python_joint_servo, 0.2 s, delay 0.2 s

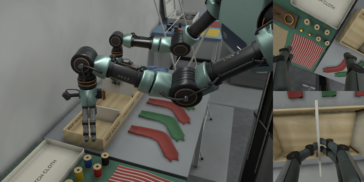R joints 25 26 70 27 -96 -75, 540 -426 137, 3 5 -100, 39 92 6, 0, tips 0 -8 144, 12 8 146, -12 8 146. L joints 44 -17 64 -13 -109 98, 613 97 252, 0 0 -100, 0 -100 0, 126, tips 0 75 145, 12 -74 147, -12 -74 147. Torso joints 880. Base. Camera 487 840 800, -3 -87 -50, -100 4 -1
right.servo_j([0.436, 0.454, 1.228, 0.470, -1.672, -1.307])
right.gripper.move(0.000)
right.move_thumb(0.000, -0.008, 0.144)
right.move_index(0.012, 0.008, 0.146)
right.move_middle(-0.012, 0.008, 0.146)
left.servo_j([0.776, -0.293, 1.120, -0.221, -1.909, 1.705])
left.gripper.move(0.126)
left.move_thumb(0.000, 0.075, 0.145)
left.move_index(0.012, -0.074, 0.147)
left.move_middle(-0.012, -0.074, 0.147)
torso.move(0.880)
base.move(0.000, 0.000, 0.000)

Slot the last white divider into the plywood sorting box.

right.servo_j([0.438, 0.443, 1.189, 0.459, -1.639, -1.321])
right.move_thumb(0.000, 0.013, 0.133)
right.move_index(0.012, -0.010, 0.138)
right.move_middle(-0.012, -0.011, 0.137)
